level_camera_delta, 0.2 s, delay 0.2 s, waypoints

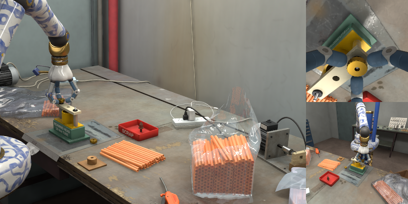R -330 598 1759, 0 100 0, 57 0 82, 30, tips 0 -23 133, 20 12 132, -20 11 132. Base. Camera 718, 1 32 95, 100 -2 0

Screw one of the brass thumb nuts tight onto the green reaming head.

R500500500500441501499t500500499i500499500m501499500 B500500500
